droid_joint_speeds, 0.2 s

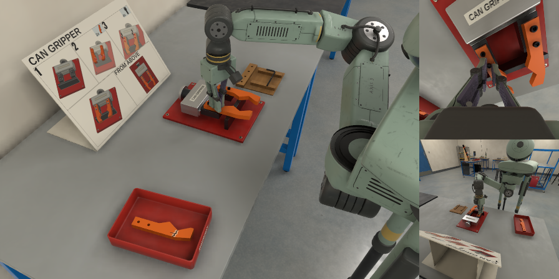R joints 74 111 -77 109 114 -94 52, 654 -112 81, 0 0 -100, -24 -97 0, 9. Torso joints 589. Base. Camera 185 507 712, 45 -55 -71, -79 -62 -2

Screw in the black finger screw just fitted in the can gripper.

[0.01, 0.01, 0.00, 0.01, -0.02, 0.02, 0.15, 0.95, 0.000, 0.000, 0.000, 0.00]
